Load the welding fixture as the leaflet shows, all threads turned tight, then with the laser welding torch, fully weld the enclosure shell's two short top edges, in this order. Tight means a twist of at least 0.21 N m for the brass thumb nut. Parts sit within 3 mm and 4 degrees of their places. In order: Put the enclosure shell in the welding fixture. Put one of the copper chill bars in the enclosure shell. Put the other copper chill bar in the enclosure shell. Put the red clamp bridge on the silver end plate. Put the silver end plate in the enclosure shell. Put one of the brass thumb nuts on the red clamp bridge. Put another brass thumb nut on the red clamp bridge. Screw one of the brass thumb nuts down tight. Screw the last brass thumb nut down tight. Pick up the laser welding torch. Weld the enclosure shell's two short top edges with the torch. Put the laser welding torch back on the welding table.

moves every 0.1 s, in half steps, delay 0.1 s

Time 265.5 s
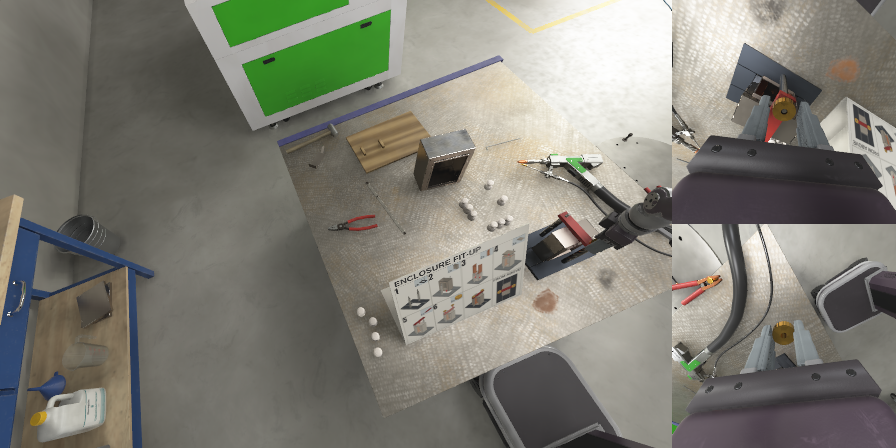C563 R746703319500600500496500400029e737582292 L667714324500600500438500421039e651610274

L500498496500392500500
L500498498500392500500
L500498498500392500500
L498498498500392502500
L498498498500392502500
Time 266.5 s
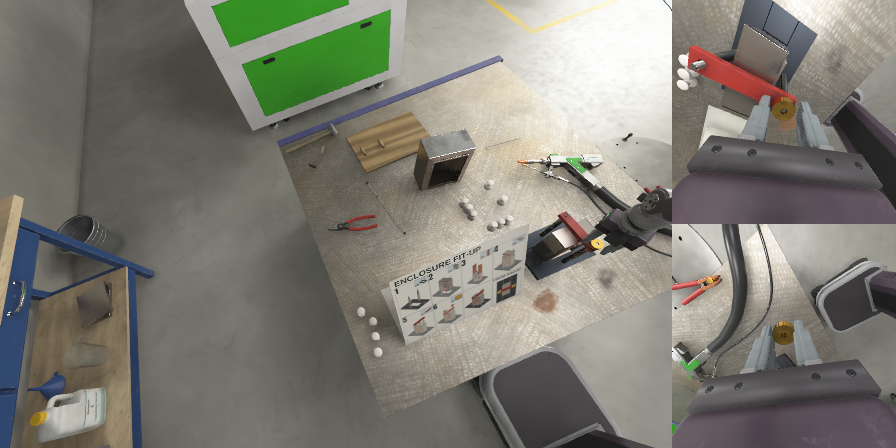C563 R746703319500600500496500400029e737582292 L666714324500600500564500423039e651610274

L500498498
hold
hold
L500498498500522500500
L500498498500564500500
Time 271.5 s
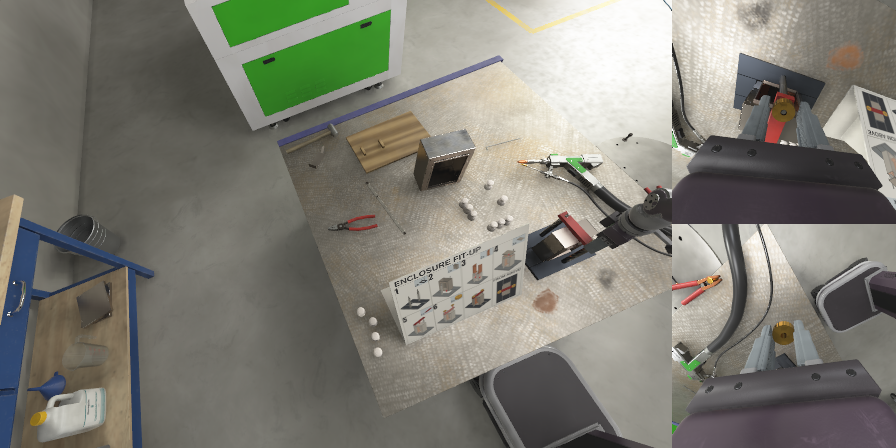C563 R746703319500600500496500400029e737582292 L667714324500600499418499443039e651611274

L498498498502392500500
L498498498502392500500
L498498498500392500500
L500498498500390500500
L500498496500390502500
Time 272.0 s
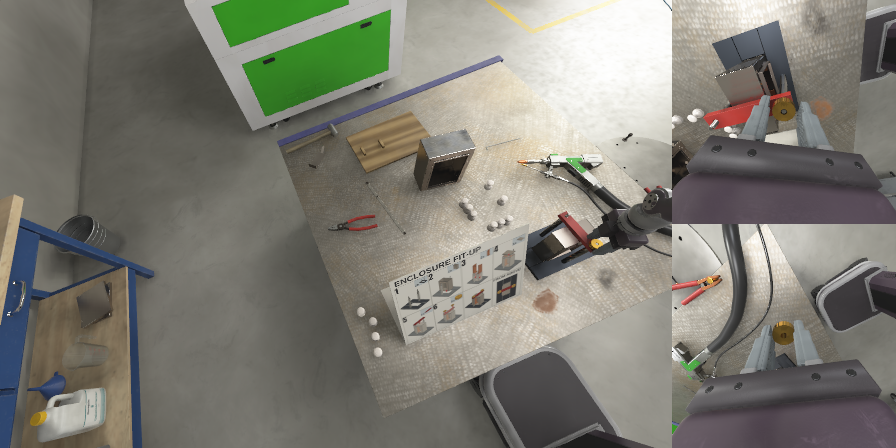C563 R746703319500600500496500400029e737582292 L667714324501600499511499401039e651611274

L500498496500392502500
L498498498502416500461
L498498498502456500500
hold
hold
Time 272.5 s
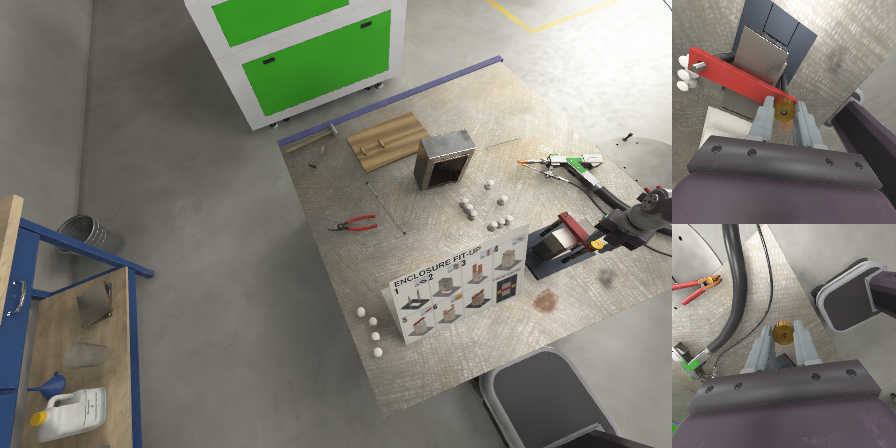C563 R746703319500600500496500400029e737582292 L667714324501600500565500424029e651611274

L498498496500524500500
L498498496500566500500
L498498496500598500500
L498498496500608500500
L498498496500608500500
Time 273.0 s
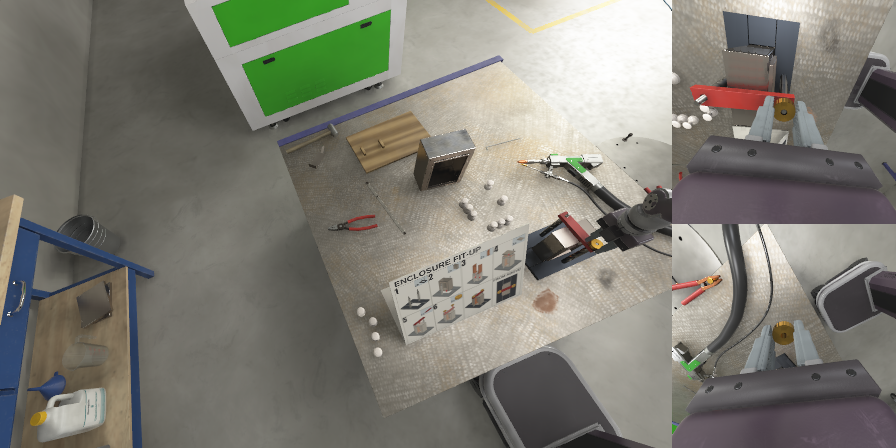C563 R746703319500600500496500400029e737582292 L667714324500600500511500401029e651611274

L498498496498608500500
L498498496498608498500
L498498496498608498500
L498498498498608500500
L498498498500608500500
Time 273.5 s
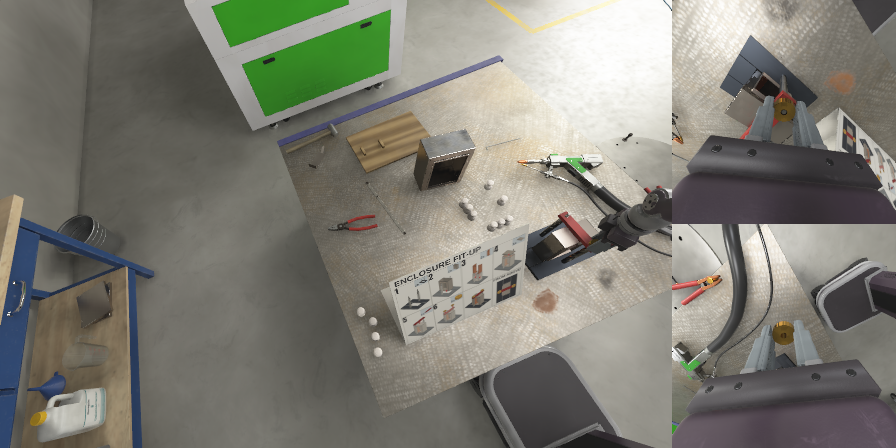C563 R746703319500600500496500400029e737582292 L667714324500600500424500435029e651611274

L498498498500608500500
L498498498500610500500
L498498498500610500500
L498498498500608500500
L500498498500608500500
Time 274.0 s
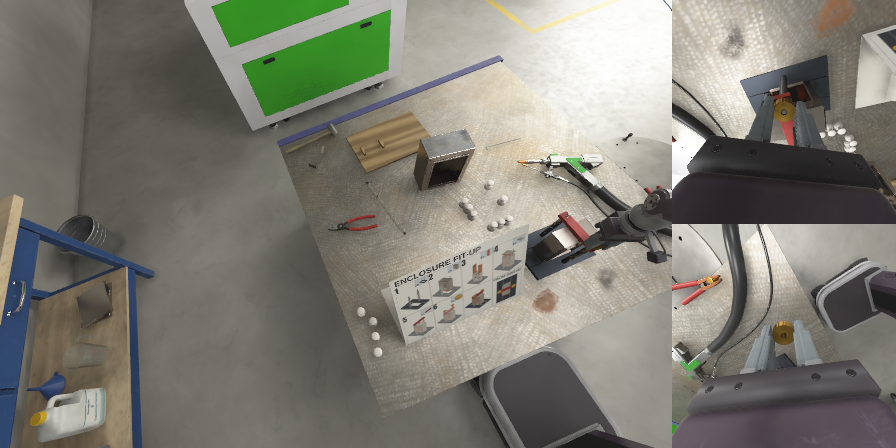C563 R746703319500600500496500400029e737582292 L667714324499600500404499527029e651611274

L500498498498608500500
L500498498498608498500
L500498498500608498500
L500498498500610498500
L500498498500610500500
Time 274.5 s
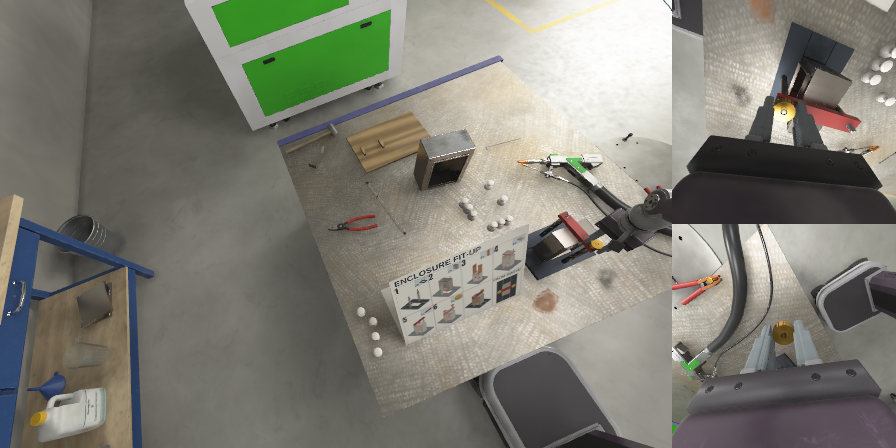C563 R746703319500600500496500400029e737582292 L667714324500600500459500591029e651611274

L500498498500608498500
L500498498500608498500
L500498498500586500500
L500498496500544500500
hold
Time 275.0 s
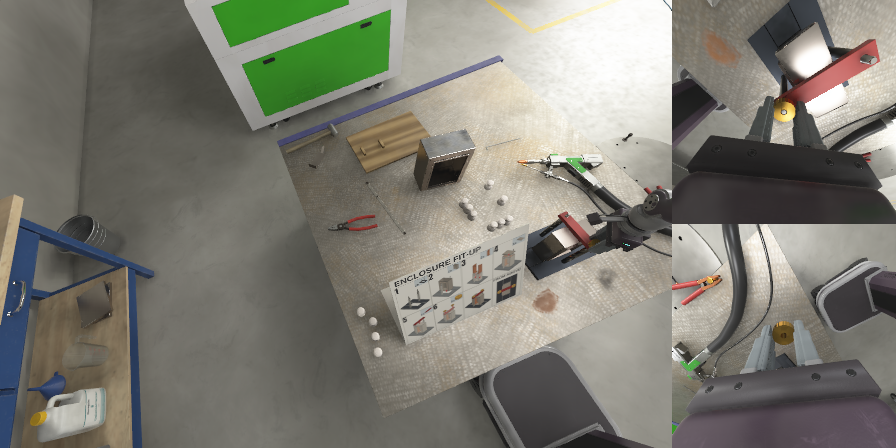C563 R746703319500600500496500400029e737582292 L667714324500600501544500590029e651611274

hold
L500498496500526500500
L500498496500554500500
L500498496500562498500
L500498496500558498500
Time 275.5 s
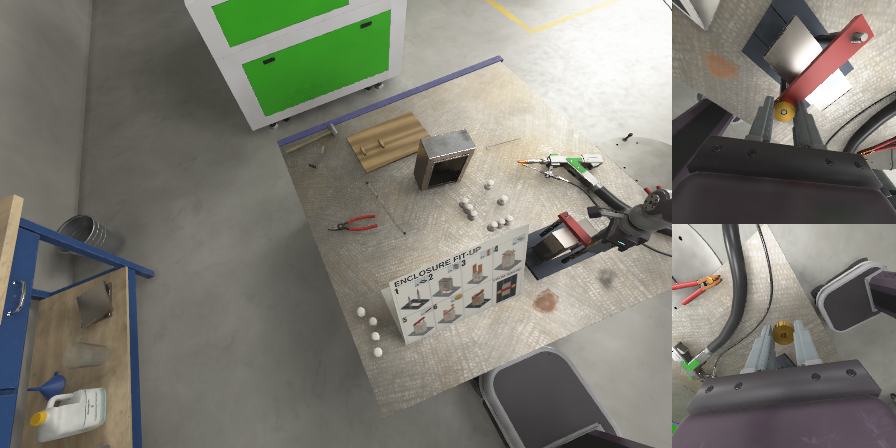C563 R746703319500600500496500400029e737582292 L667714324500600501565500576029e651611273

L500498496500554500500
L500498498500550500500
L498498498500544500500
L498498500500538498500
L498498498500532500500
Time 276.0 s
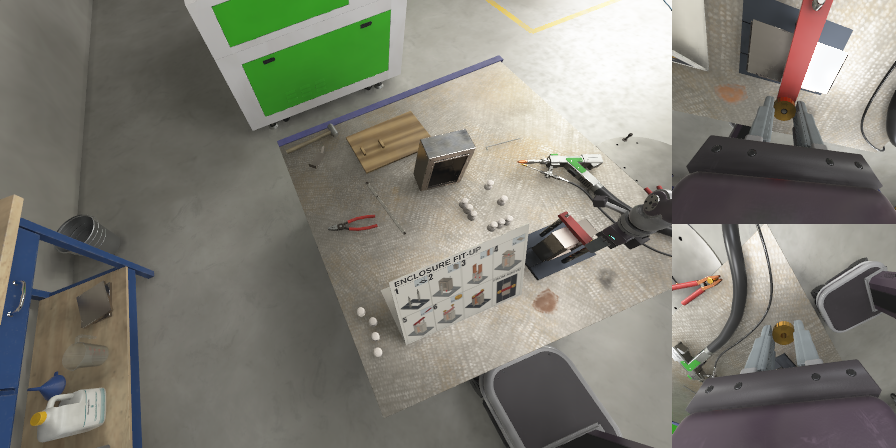C563 R746703319500600500496500400029e737582292 L667714324500600500592500538029e651611274

L500498498500526500500
L500498498500516500500
hold
hold
L500498498500502500514
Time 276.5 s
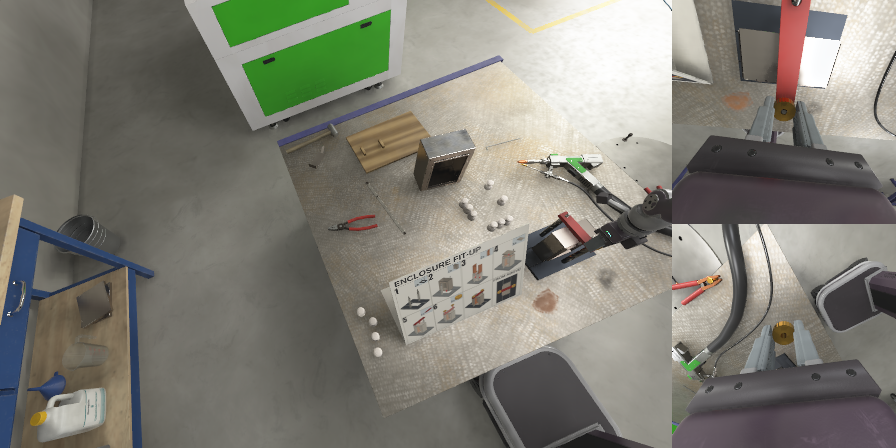C563 R746703319500600500496500400029e737582292 L667714324500600500596500528029e651611274

hold
hold
hold
L498496496
L498488496
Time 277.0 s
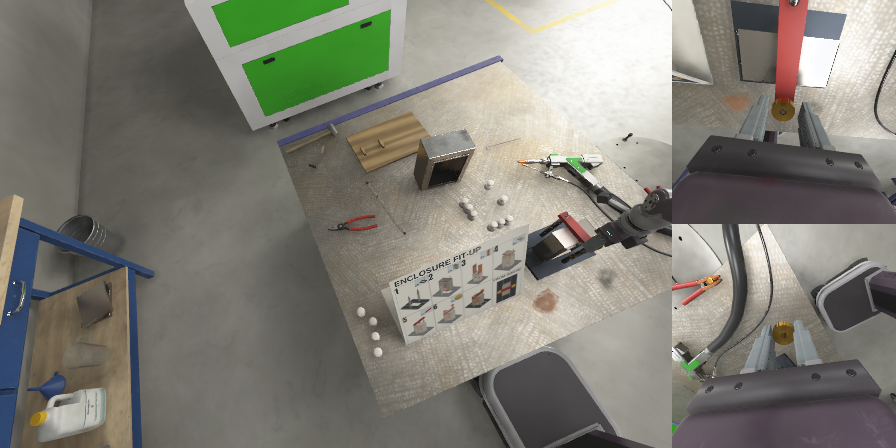C563 R746703319500600500496500400029e737582292 L667714324500600500596500527043e651611274

R496498498 L496480496
R488498501500498500500 L489470487500494500500
R474498505500494500500 L477464479500486500500
R451498513500488500500 L456466462500476500500
R427500520502482500500 L437476445500466500500
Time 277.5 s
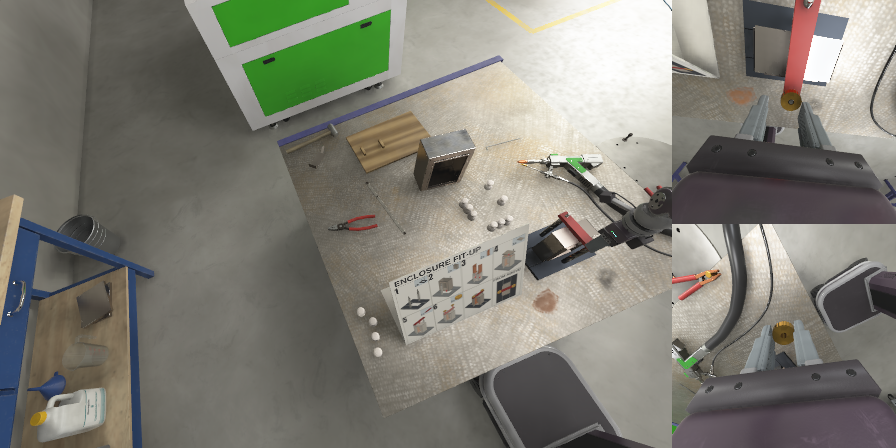C563 R742703320500600500499500400029e736582292 L664708321500600500594500533043e650604272

R406500527502476500500 L424486430500456500500
R394500530500474500500 L416492423500450500500
R390502532500472502500 L412496419498448500500
R390502532500472502500 L412496419498448500500
R388502534502472502500 L412496419498448502500
